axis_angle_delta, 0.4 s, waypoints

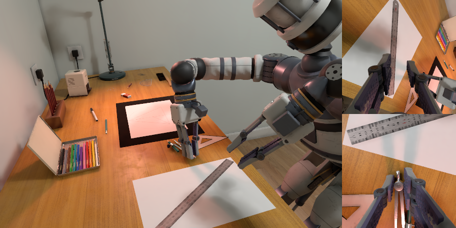R 449 -26 776, 0 29 -96, 95 30 9, 16. L 396 166 884, 61 -30 -73, 49 -58 65, 28. Camera 633 573 1201, -19 -88 -43, -97 24 -6

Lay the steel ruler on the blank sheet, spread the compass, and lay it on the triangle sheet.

right position: 1.1 -1.5 5.3; rotation: 0.30 0.72 -0.63 24.6; gripper: 0.8
left position: -0.8 -10.8 1.0
